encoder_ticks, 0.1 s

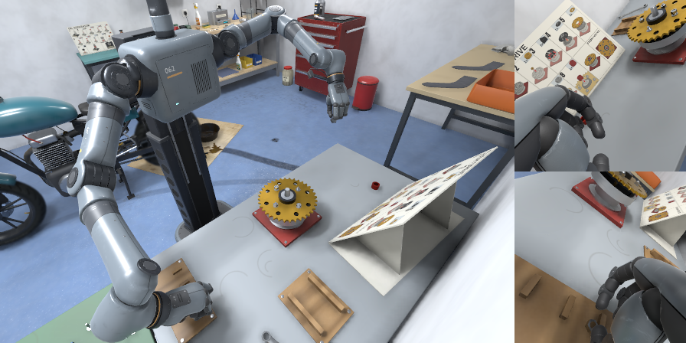R joints 25 48 -7 64 85 -84 -80, 559 -433 23, 0 0 -100, 32 95 0, 8, tips 18 29 108, 25 64 109, 6 44 75, -13 40 67. L joints 25 100 -36 117 107 -39 -19, 518 348 181, -1 -1 -100, -76 65 0, 8, tips 17 -29 108, 25 -63 109, 6 -44 75, -13 -40 67. Torso joints 734. Base. Camera 851 -486 668, -51 56 -66, 77 63 -6
2331,2595,1963,2778,3011,1092,1134,8,18,29,108,25,64,109,6,44,75,-13,40,67,2328,3191,1638,3384,3263,1607,1832,8,17,-29,108,25,-63,109,6,-44,75,-13,-40,67,734,0,0,2048

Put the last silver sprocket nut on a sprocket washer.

2334,2591,1961,2768,3009,1096,1128,8,18,29,108,26,64,109,6,44,75,-13,40,66,2329,3191,1638,3384,3262,1607,1833,8,17,-29,108,25,-64,109,6,-44,74,-13,-40,66,734,0,0,2048
